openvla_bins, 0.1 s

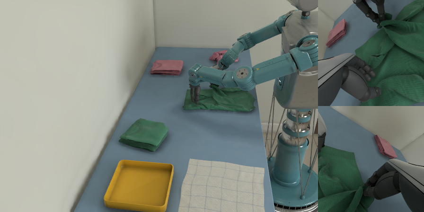R 326 -140 1963, 4 85 52, -64 -37 67, 0, tips 14 38 125, 21 50 125, 4 50 127. L 211 -31 1857, 7 94 32, 13 31 -94, 29, tips 15 -25 124, 21 -69 125, 4 -69 125. Base. Camera 966, -4 -86 -52

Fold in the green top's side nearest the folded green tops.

128 128 128 128 128 128 0 128 128 128 128 128 128 128 128 128 128 127 129 128 128 128 79 128 128 128 128 128 128 128 128 128 128 128 128
